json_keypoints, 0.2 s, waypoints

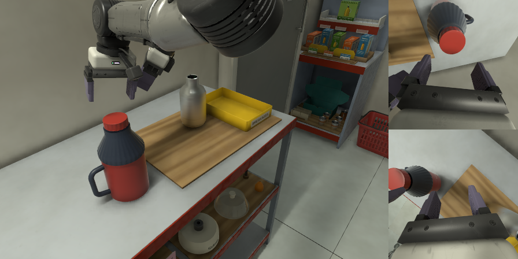R 281 6 276, 52 -19 -83, -34 -94 1, 60. L 388 103 297, 21 -8 -97, 97 9 20, 86. Base. Camera 443 735 576, -33 -77 -54, -91 41 -2
{"right": {"points": [218.5, 28.7, 375.4, 294.5, 43.4, 275.3, 267.6, -31.9, 275.8]}, "left": {"points": [362.3, 112.5, 414.3, 439.4, 107.4, 308.3, 336.1, 97.9, 286.6]}, "base": [0.0, 0.0, 0.000]}

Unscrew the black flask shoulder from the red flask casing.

{"right": {"points": [217.8, 26.3, 350.9, 284.8, 48.2, 248.5, 275.0, -16.1, 249.0]}, "left": {"points": [382.8, 119.4, 382.4, 443.2, 124.8, 266.1, 338.7, 108.7, 259.3]}}
